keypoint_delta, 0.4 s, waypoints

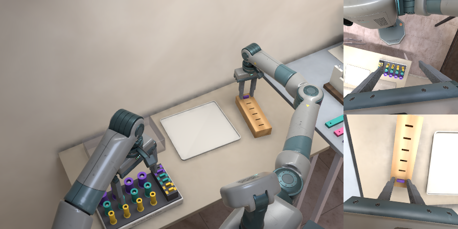R 299 1478 1473, 0 100 0, -96 0 -28, 43. L -143 1062 705, 0 100 0, -65 0 -76, 128. Base. Camera 1550, -3 74 68, 100 4 0

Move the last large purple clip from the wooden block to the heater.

R500509500499501500499501500 L500500500 B500500500
